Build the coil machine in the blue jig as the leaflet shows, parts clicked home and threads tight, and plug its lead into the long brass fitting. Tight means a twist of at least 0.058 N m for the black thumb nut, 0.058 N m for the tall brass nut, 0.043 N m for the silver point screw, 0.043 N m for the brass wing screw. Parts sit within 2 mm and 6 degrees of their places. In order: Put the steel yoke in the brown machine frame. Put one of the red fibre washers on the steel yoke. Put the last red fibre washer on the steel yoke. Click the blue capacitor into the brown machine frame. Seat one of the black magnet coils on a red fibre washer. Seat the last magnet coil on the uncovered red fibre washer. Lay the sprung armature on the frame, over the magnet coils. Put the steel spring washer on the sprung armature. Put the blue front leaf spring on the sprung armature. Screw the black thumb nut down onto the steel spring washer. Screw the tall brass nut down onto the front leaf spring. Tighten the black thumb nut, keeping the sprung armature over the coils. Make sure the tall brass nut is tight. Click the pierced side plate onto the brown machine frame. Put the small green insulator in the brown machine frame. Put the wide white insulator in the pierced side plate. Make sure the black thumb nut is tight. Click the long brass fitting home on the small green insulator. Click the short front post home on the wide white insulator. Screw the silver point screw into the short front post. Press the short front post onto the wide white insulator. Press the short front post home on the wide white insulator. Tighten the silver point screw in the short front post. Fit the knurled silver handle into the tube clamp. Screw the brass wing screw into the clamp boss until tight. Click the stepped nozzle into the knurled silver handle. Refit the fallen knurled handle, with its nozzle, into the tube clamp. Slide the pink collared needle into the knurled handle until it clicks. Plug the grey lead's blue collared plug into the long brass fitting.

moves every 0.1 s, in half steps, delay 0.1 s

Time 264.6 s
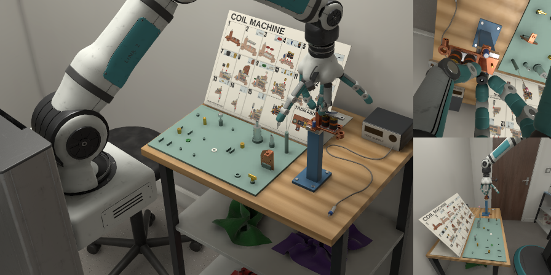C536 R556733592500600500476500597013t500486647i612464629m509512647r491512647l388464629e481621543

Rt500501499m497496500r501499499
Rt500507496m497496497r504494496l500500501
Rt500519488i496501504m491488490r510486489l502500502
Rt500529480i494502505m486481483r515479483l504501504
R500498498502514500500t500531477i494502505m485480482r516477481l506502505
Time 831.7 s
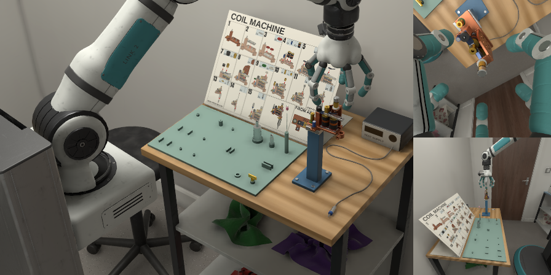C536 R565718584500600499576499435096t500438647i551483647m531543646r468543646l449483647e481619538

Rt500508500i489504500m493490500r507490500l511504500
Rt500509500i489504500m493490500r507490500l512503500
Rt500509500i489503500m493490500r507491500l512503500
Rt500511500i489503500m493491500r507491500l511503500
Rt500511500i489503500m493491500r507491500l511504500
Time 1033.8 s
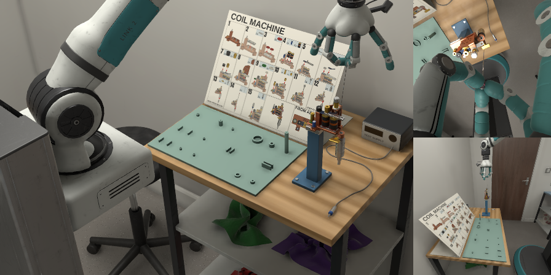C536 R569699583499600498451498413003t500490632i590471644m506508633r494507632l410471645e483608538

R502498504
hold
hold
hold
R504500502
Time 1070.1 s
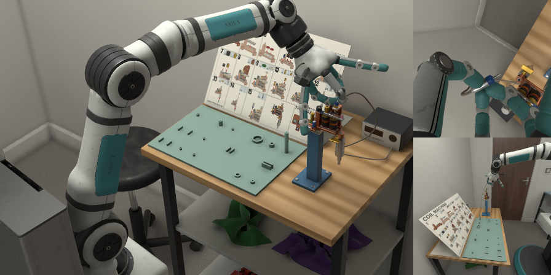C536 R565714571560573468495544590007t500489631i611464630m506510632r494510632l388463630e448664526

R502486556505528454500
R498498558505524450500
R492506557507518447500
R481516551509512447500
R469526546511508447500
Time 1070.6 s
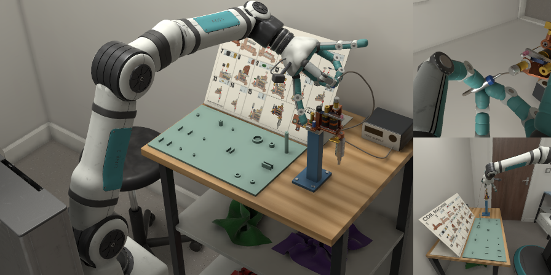C536 R564713586580543457531533589007t500489631i611464630m506510632r494510632l388463630e449667536

R458534535513500445500
R452540525513492447500
R453546517513486453500
R461552513513482459500
R478550505512484469500
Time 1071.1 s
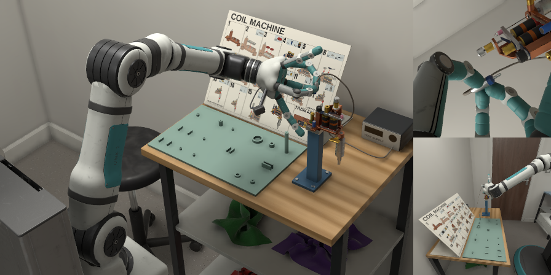C536 R553724594594507467532507594007t500489631i611464630m506510632r494510632l388463630e446668540

R494544502509488481500
R504532498505494492500
R508520497
R508510495
R506508496
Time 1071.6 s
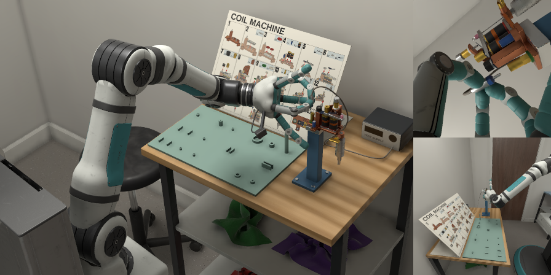C536 R553731595596500473527500596007t500489631i611464630m506510632r494510632l388463630e448670543

R504504496
R502502498
R500498498
hold
hold
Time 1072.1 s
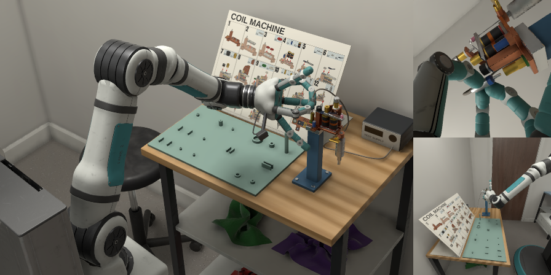C536 R554732595596500473527500596007t500489631i611464630m506510632r494510632l388463630e449670544

hold
R500498496500500498500
R502496496
hold
R500498498
hold
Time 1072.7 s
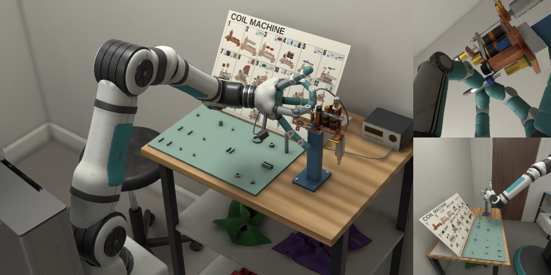C536 R554732594596499473527500596007t500489631i611464630m506510632r494510632l388463630e449670544

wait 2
R500500498
R500504498
R500506498
R500504498
R500504498
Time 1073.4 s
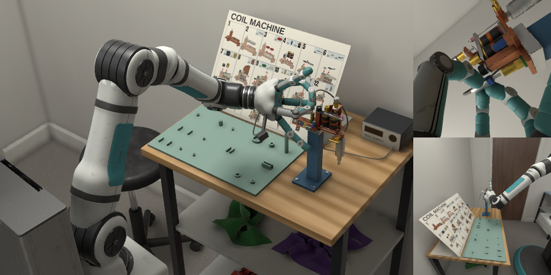C536 R554733595596499473527500596007t500489631i611464630m506510632r494510632l388463630e450671545

R500504496
R500504496
R500506496
R500504498
hold
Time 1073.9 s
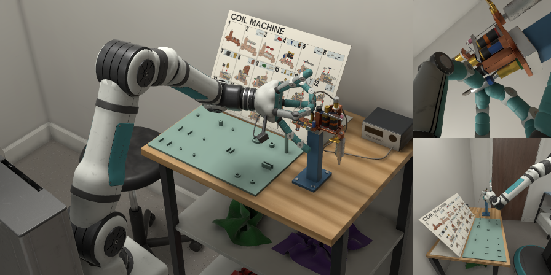C536 R554734595596499473527500596007t500489631i611464630m506510632r493510632l388463630e450671545

hold
R500504498
R500506498
R500508498
R500508496
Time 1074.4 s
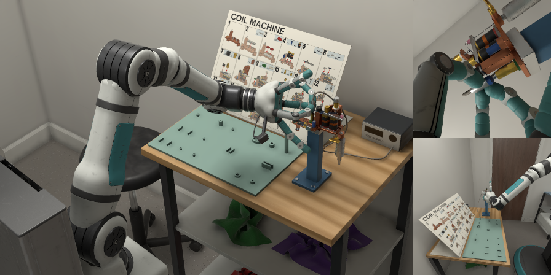C536 R554735595596499472528500596007t500489631i611464630m506510632r493510632l388463630e450672546

R500510496
R500510498
R500512498
R502514498
hold
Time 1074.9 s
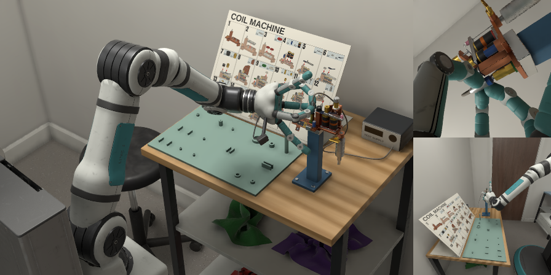C536 R554736595596499472528500596007t500489631i611464630m506510632r493510632l388463630e451672546

hold
hold
R500508498
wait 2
R500504498
R500500498
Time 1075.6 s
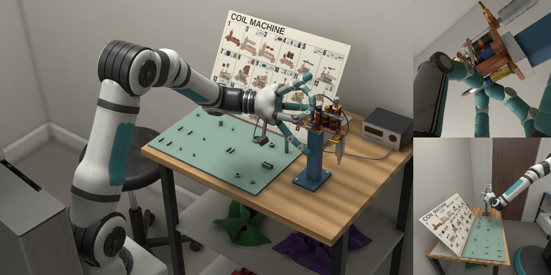C536 R554736595596499472528500596007t500489631i611464630m506510632r493510632l388463630e451672546

hold
R500500498
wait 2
Rt500505496m498496497r503496497l499500499
Rt500499500m499500500r500499500l499500500
Rm500501500r500501500
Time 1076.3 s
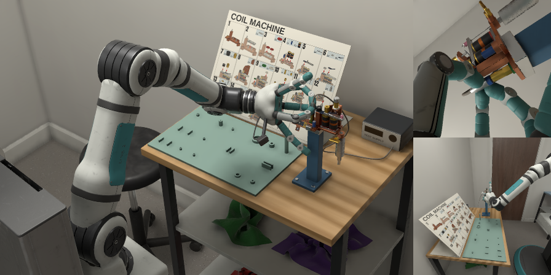C536 R554736595596499473527500596008t500489631i611464630m506510633r493510632l388464630e451672546

Rm500501500r500501500
Rt500500499m501501499r500501499l500500501
Rt500499499r499501499l502500502
Rt500496499m502503499r498502499l501500502
Rt500496500l501500500
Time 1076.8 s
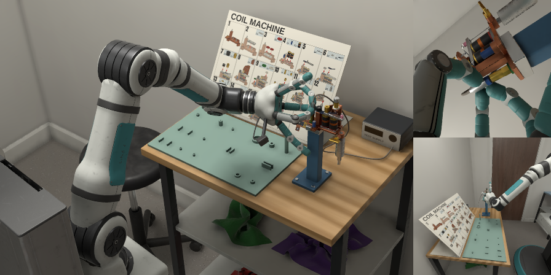C536 R554737595596500473527500596011t500487631i611464630m507512632r492512632l388464630e451672546

Rm502502500r499502500l498500499
Rt500499501i501500500m502501501r499501501l498499498
hold
Rt500500502
hold
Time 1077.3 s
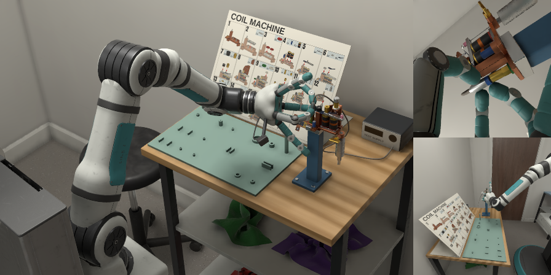C536 R554737595596499473527500596018t500483632i613464629m510514633r490514632l388463629e451672546

Rt500499501r500501500
hold
R496498498
R486498501
R470498504500494500500
R452498507500484500500
R429496511500472500500
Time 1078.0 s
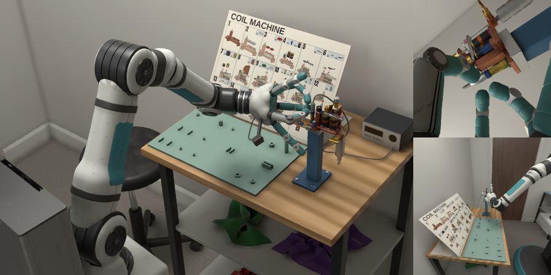C536 R548737596597499478522501597019t500482633i612464630m510514633r490514632l388463629e447670544

R407494514500460500500
R405494512500458500500
R420496509502464502500
R448498505500476502500
R478498501500490500500
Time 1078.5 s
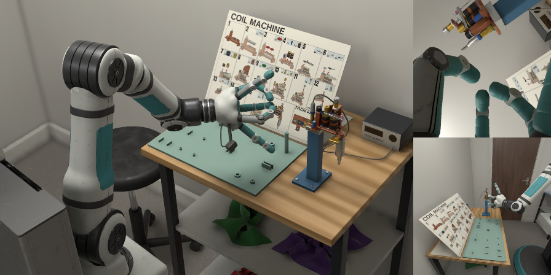C536 R527736601600500509491500600019t500482633i612464630m510514633r490514632l388463629e435663530

hold
R502500498
hold
hold
hold
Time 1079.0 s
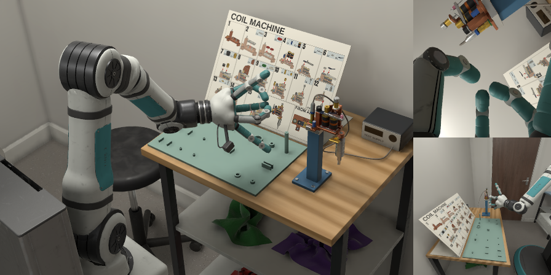C536 R526736601600500510490500600019t500482633i612464630m510514633r490514632l388463629e435663530

hold
hold
hold
hold
hold
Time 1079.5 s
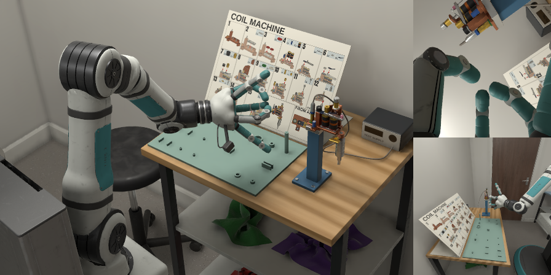C536 R526736601600500510490500600019t500482633i612464630m510514633r490514632l388463629e435663530

done
